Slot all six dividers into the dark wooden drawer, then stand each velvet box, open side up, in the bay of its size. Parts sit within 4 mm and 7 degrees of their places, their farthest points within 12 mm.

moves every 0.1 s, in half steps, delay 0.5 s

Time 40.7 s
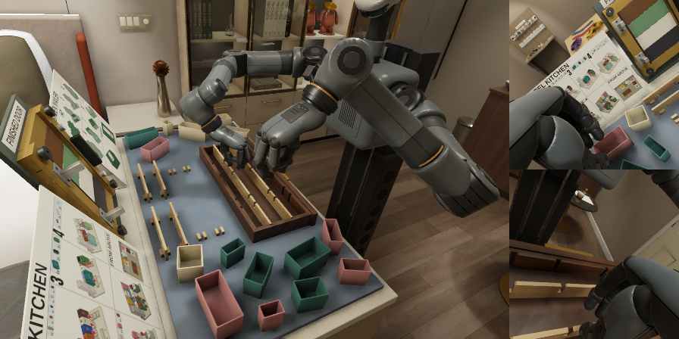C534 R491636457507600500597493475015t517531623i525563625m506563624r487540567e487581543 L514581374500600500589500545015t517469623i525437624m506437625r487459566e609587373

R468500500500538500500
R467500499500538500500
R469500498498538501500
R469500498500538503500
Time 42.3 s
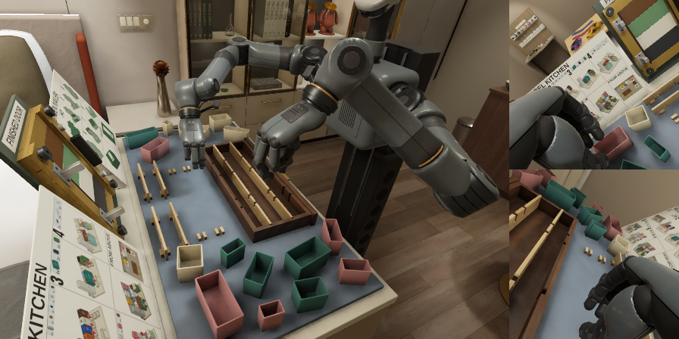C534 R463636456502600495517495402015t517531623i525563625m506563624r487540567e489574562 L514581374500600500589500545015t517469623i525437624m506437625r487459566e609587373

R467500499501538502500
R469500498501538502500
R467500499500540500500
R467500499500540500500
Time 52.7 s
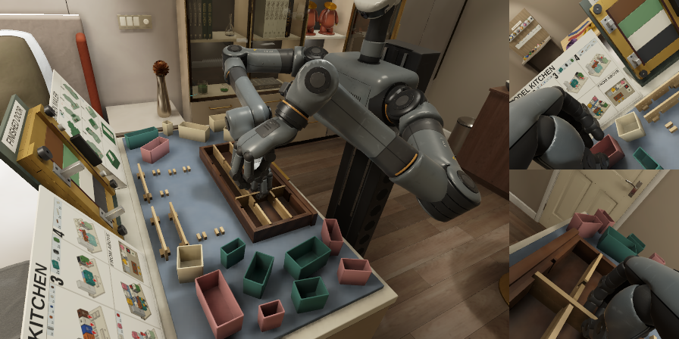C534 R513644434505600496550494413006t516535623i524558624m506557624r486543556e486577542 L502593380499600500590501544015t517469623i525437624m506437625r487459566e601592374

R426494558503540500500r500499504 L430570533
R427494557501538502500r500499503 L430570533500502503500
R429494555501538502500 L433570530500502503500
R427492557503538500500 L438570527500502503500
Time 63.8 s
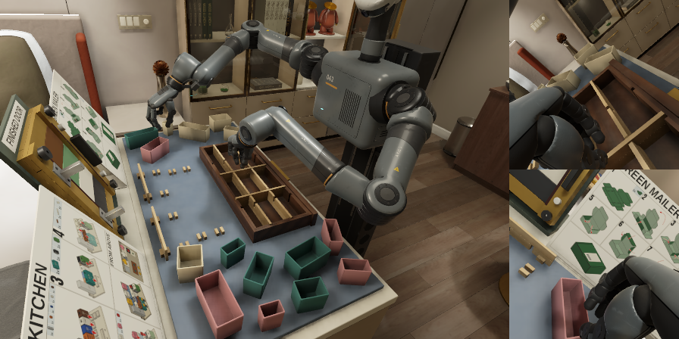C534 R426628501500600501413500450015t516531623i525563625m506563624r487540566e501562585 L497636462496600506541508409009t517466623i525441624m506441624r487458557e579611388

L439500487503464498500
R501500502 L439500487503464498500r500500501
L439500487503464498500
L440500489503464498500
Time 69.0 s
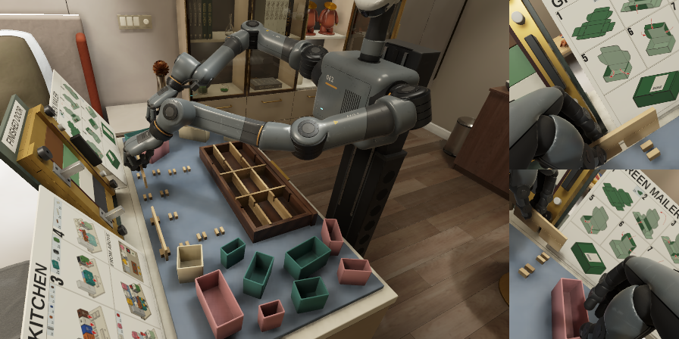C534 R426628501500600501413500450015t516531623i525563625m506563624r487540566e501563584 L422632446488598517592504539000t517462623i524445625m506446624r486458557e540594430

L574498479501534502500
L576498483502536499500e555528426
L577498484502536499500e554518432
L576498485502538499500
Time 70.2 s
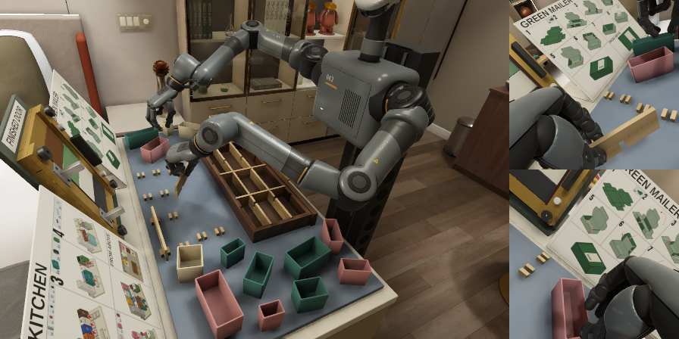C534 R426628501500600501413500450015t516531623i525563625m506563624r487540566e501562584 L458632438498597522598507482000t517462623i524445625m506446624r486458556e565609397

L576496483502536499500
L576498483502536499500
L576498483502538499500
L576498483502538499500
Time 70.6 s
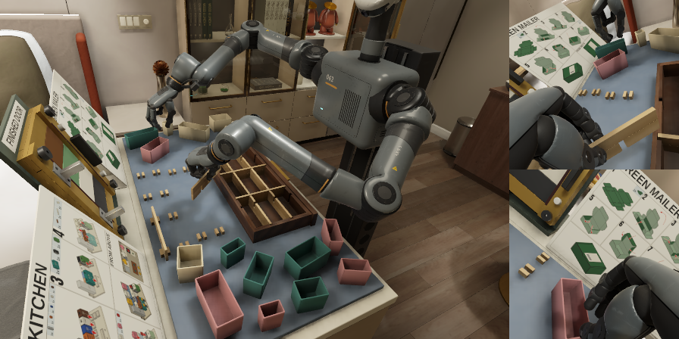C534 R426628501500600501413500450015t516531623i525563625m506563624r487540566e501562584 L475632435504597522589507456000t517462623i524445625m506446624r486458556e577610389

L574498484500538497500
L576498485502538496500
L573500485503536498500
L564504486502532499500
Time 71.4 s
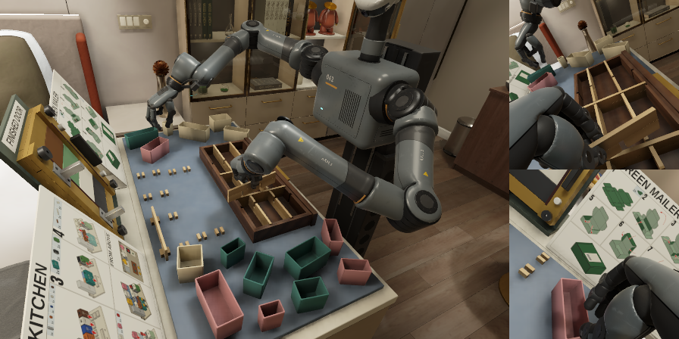C534 R426628501500600501413500450015t516531623i525563625m506563624r487540566e501562584 L508631428516597518554507416000t517462623i524445625m506446624r486458556e595609382

hold
hold
R504500485 L500504500500498497500
R507502465499502498500 L500508500502498496500
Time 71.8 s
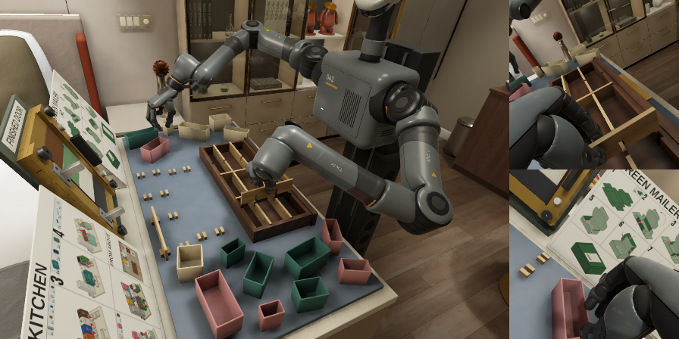C534 R426628501500600501413500450015t516531623i525563625m506563624r487540566e501562584 L517633426519597516540507409000t517462623i524445625m506446624r486458556e600609380

R512504437496502498500 L499512498
R516506415494500499500 L500512497
R518506401494498499500 L500510497
R518506398494500499500e466512436 L498508497
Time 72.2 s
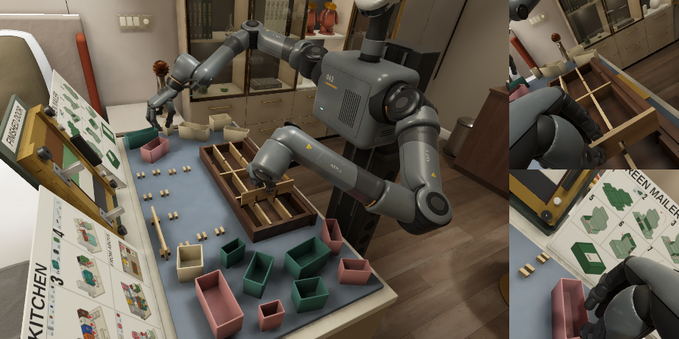C534 R426628501500600501413500451015t516531623i525563625m506563624r487540566e501562584 L517634426520597516540507408000t517462623i524445625m506446624r486458556e600609381

R520506397494500499500e468514432 L499512498498500504500
R520506400494500499500e474518435 L501518502496500508500
R520508400493500497500e476518429 L504526502497500507500
R520506397494500499500 L504532502498500504500
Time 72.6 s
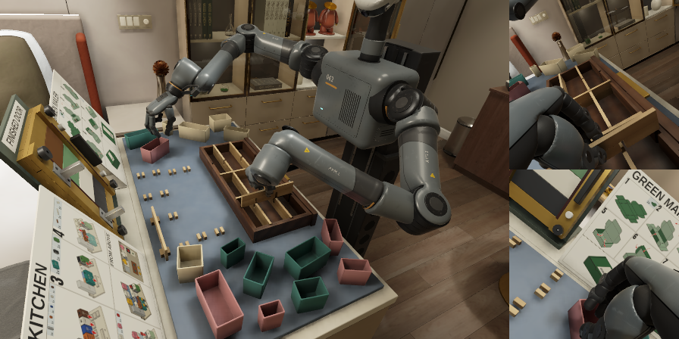C534 R429629486501600498413500451015t516531623i525563625m506563624r487540566e497565578 L517636426521596517540507409000t517462623i524445625m506446624r486458556e600610381

R519508396494500499500 L501534502
R517508397494500499500 L500532500
R520506397493500497500 L503528500
R520504397493500500500e498512415 L503518500
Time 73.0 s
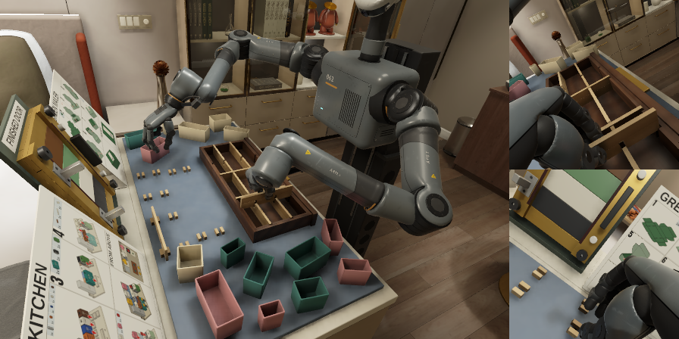C534 R433631464503600494413499451015t516531623i525563625m506563624r487540567e490569564 L517639426518597515540507409000t517462623i524445625m506446624r486458556e601610381

R518506398493500500500
R518508398494500499500
R517508397493500497500
R518510398493500500500
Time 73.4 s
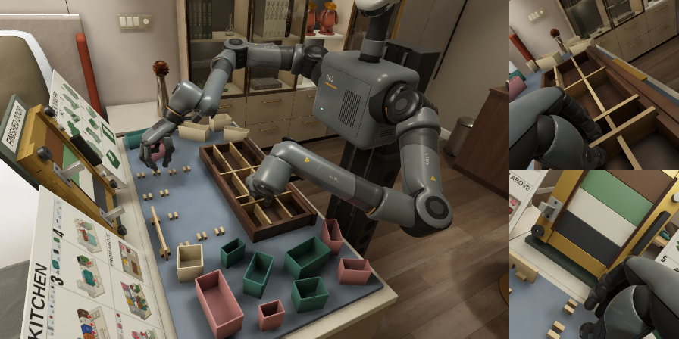C534 R437632444504599490413499451015t516531623i525563625m506563624r487540567e487573547 L517644425517597515540507409000t517462623i524445625m506446624r486458556e603613382

R516514405493500500500e535514411
R515518414494500499500
R509522440
R504524468
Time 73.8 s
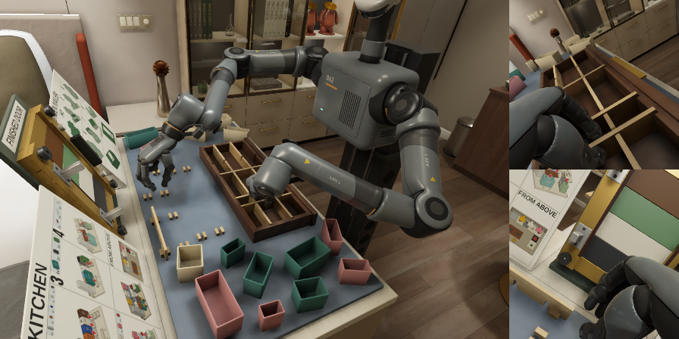C534 R442634419506599486413498451015t516531623i525563625m506563624r487540567e488576528 L517645426516598515540507409000t517462623i524445625m506446624r486458556e603613382

R498516487
hold
hold
R500502500497500500500
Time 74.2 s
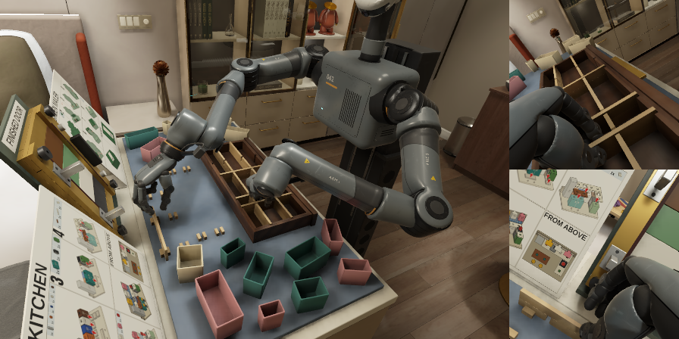C534 R446637400507598482413497451015t516531623i525563625m506563624r487540567e496580507 L517645426516598515540507409000t517462623i524445625m506446624r486458556e603613382

hold
R498500501500500500500
hold
R499504498 Lt502484495i499510496m500507497
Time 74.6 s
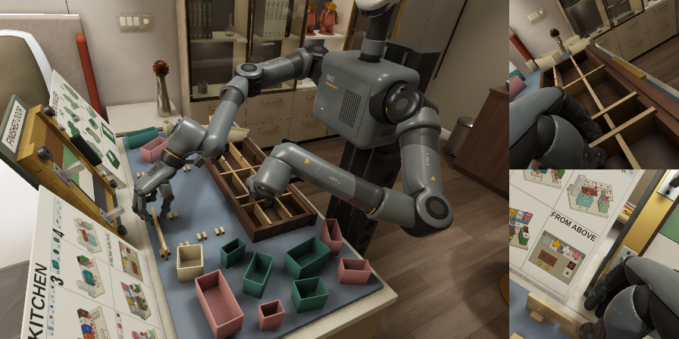C534 R446640397507598482413497451015t516531623i525563625m506563624r487540567e499582502 L517645426516598515540507409000t517462623i524445625m506446624r486458556e603613382

R499520498 L500506500t501495499i500504499m500503499
R499536498t500502500i500498500m500498500 L500502500t500501500i500499500m500499500
R499542498t500504500i500495500m500495500 L502498499i500499500
R498538501 L502490499t500501500i500498500m500498500
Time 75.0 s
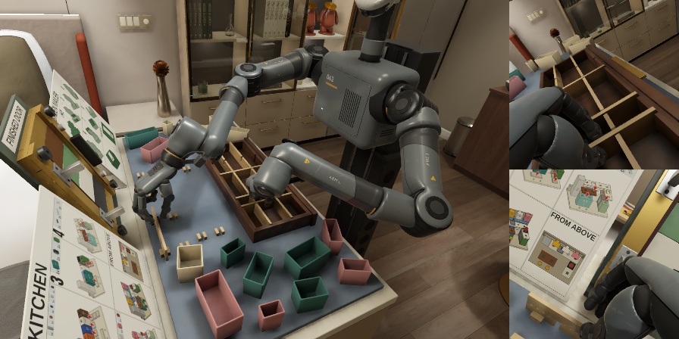C534 R446640397507598481413497451015t516531623i525563625m506563624r487540567e499583503 L517645426516598515540507409000t517462623i524445625m506446624r486458556e603613382

R501524502t500504500i500495500m500495500 L500466500t500502500i500498500m500497500
R502508499t500504500i500495500m500495500 L500444497
Ri500495500m500495500 L503450476500500503500t500507500i501492500m500492500r500501503
Rt500499500i500499500m500495500 L501466450498502504500t500512500i501487500m500487500r500502506
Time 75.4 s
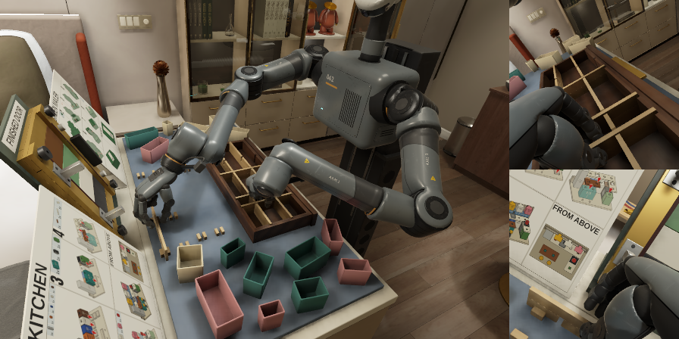C534 R446645397507598481413497451013t516532623i525562625m506562624r487540567e500585502 L517645426516598515540507409003t517464624i524444625m506445624r486458556e603613382

R500500500t501508497i500496498m500497498r500500499 L500484424497502502500t500516500i501485500m500483500r500502508
R500500500t502518494i499492497m500494496r500500497 L497494406496502505500i501488500
R500494500t503525490i499489495m500491494 L500500400495502506500r500500504
R500484503t503523491r500500497 L501500401495504506500
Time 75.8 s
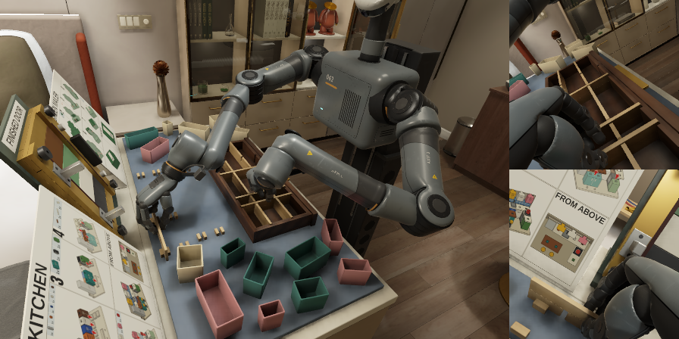C534 R446649397507598481413497451004t516536623i524557625m506556625r487540567e501587501 L517639425517598515540507409007t516466624i524442625m506442624r486458556e602611381

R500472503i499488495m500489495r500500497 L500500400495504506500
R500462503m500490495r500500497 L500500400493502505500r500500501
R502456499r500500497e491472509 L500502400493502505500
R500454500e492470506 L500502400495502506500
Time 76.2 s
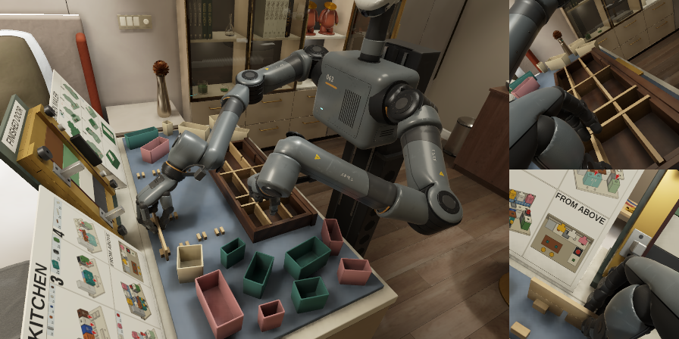C534 R446649397507598481413497451001t516537623i524555625m506554624r487540565e501587501 L517634407513598512538507408040t516481624i526425625m506425624r487460565e604607379

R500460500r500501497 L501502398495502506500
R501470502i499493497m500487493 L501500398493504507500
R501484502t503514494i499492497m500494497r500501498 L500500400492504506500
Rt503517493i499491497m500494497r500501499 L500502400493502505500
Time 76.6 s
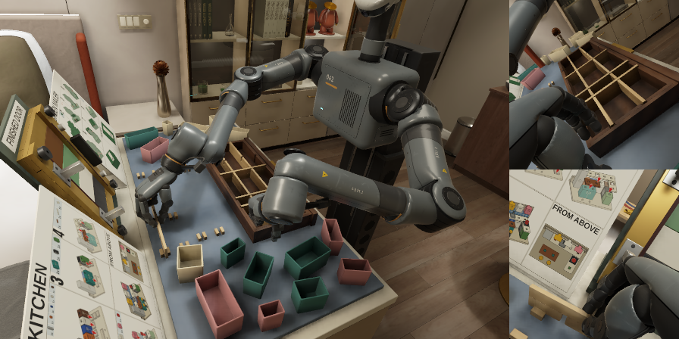C534 R446642397507598481413497451000t516538623i524555624m506554624r487540561e500585502 L517634385509599509536505407043t516483624i526424625m506424624r487460566e604603378

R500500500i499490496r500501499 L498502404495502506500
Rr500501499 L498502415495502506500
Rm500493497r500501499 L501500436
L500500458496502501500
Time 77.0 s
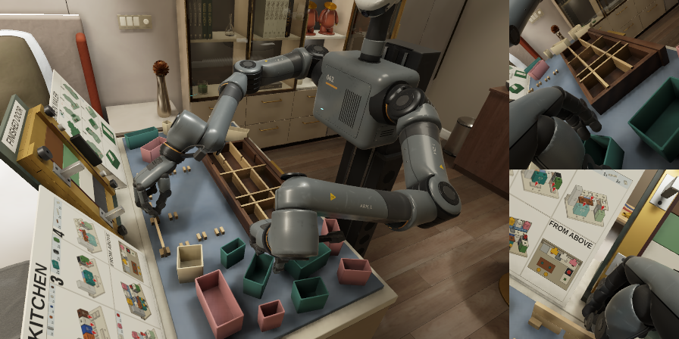C534 R446635397507598481413497451000t516543621i524552623m506549622r487541558e498580503 L517635363504600505534503406043t516483624i526424625m506424624r487460567e599600377

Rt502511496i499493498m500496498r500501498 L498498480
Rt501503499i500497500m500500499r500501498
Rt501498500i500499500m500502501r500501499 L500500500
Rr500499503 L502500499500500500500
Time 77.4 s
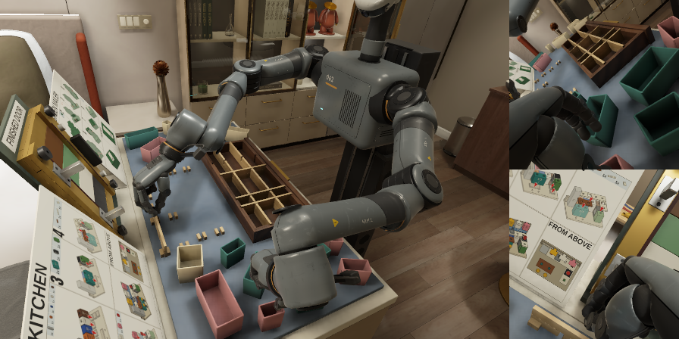C534 R446635397507598481413497451000t516544622i524552624m506550623r486542557e498580503 L517635344500600503532503405043t516483624i526424625m506424624r487460567e587593378

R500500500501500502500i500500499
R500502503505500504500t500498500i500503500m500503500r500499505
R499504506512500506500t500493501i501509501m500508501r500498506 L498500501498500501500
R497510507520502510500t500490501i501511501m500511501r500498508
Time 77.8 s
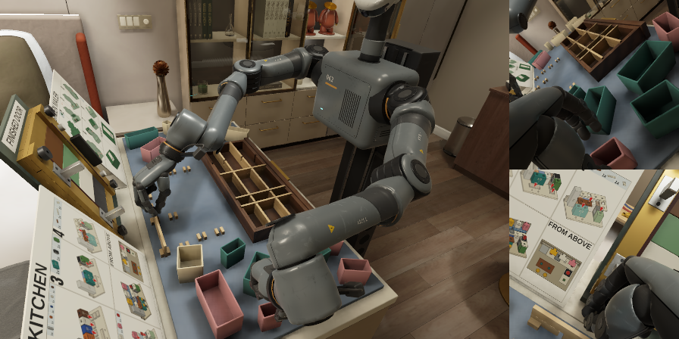C534 R446635397507598481413497451000t516542622i524552625m506550623r486543555e498580503 L517635340500600501532501405043t516483624i526424625m506424624r487460567e580589379

R497516507524502513500
R501524504518500512500r500500504
R501526504510500507500t500499501i500501500
R498518504505500504500
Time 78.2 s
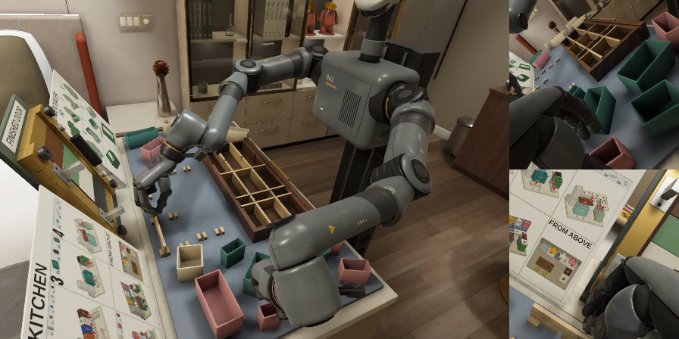C534 R446635398505598483413496451000t516539622i524554624m506553624r487542559e498580503 L517635340500600501532501405043t516483624i526424625m506424624r487460567e580589379

Rt501501500
hold
hold
R500516500 L501512502
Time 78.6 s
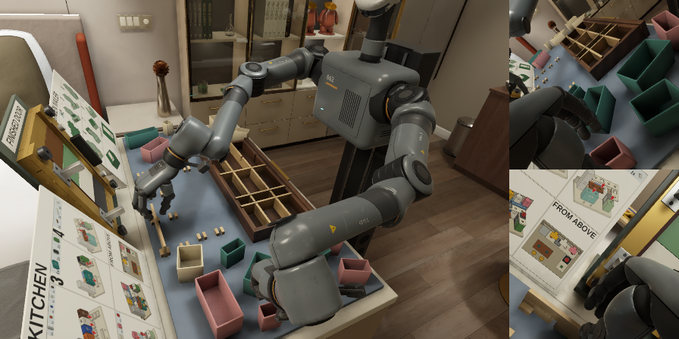C534 R446639399497600497413496451016t516530623i525563625m506563625r487540566e502580497 L517635340499600501532501405043t516483624i526424625m506424624r487460567e581589379

R500532500t500503500i500496500m500496500 L501526502t500497500i500503500m500502500
R500540500t500504500i499494500m500494500 L498532501t500495500i499505500m500508500
R498536501502502499500t500504500i499493499 L498528501t500495500i499505500m500506500
R500522500t500504500i499493499m500494499 L501516502t500495500i499506500m500504500
Rt500504500i499494500m500494500 Lt500496500i500505500m500504500
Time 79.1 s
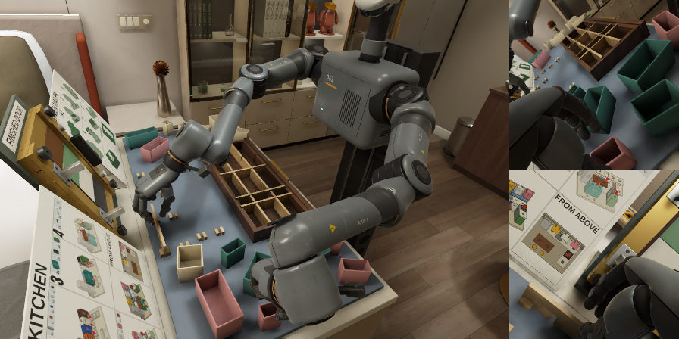C534 R445641400496600499413496451016t517531624i525563625m506563625r487541567e503581496 L517635340499600501532501405043t516483624i526424625m506424624r487460567e581589379

Rt499500500i500499500m500497500 Lt500496500
Rt501508497i500497498m500497498r500500499 Lt501498500m500501500
Rt502518493i499493496m500494495r500500497 Lt501490498i500506499m500503499r500500498
Rt503524490i499490495m500491494 Lt502482495i499510497m500507497r500500497
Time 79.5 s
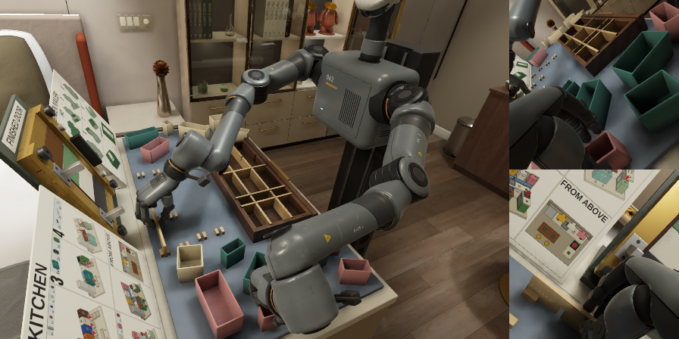C534 R445648400497600499413497451007t517534624i524558625m506558625r487541567e506585494 L517641340499600501532501405034t516479624i526428625m506429624r487460567e580591380

R501492502t502521492r500500497 Lm500508497
R501484502i499489496r500500497 L500498500i499510498r500500497
R501472502t503520492m500490495r500500497 L500490500t501486497i499509498m500507498r500500497
R501462502r500500497 L498482501t501487497
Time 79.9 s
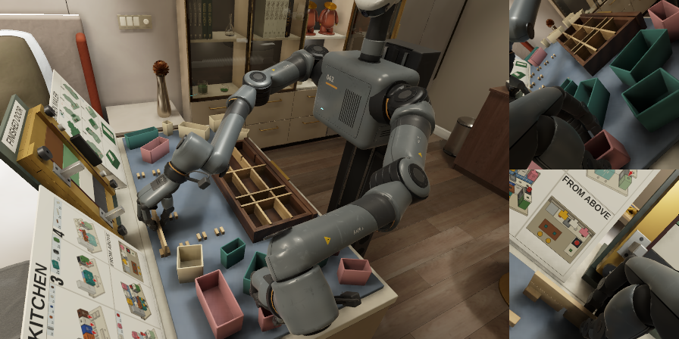C534 R445649400497600499413497452003t517535624i524555625m506554625r487541567e506586494 L517642340499600501532501405027t516476624i525432625m506432624r487460567e581592380

R500454500e490470510 L500470500t501488498i499508498m500506499r500500497
R500452500i499488495r500501497 L501458502t501490498i500506498m500504499
R501460502 L501450502t501492498m500503499r500499497
R501470502 L500448500t501494499i500504499m500502499
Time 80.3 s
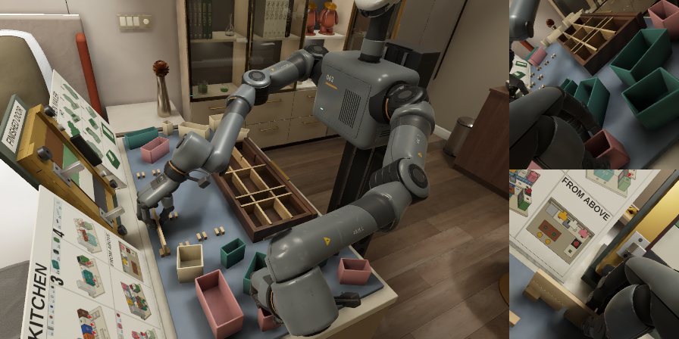C534 R445648400497600500413497452000t517538623i524555624m506554624r487541563e506585494 L517642340499600501532501405024t517474623i525433625m506433624r487460563e580591380

R500482500r500501498 L498454501t501495499i500503500m500501500r500499499
L498466501
L500482500m500502499r500499501
Lt501495499m500502499
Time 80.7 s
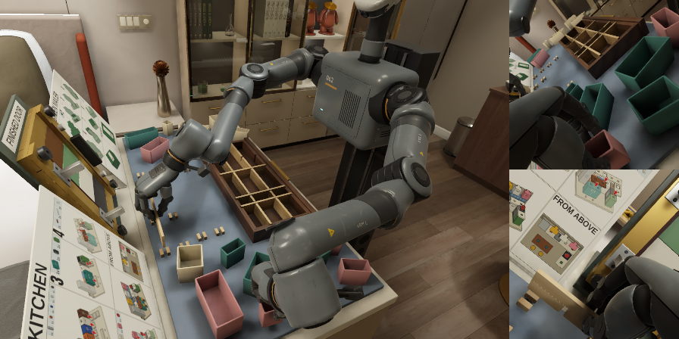C534 R445639400497600499413497452000t517538623i524555624m506554624r487541559e503580496 L517636340499600501532501405025t516475624i525434625m506433624r487460560e581590379

Lt501496499i500503499r500500502
Lt500497499m500501500r500501502
R502498503 Lr500501502
R505490511500494500500 Lt501493499i500504499m500502499
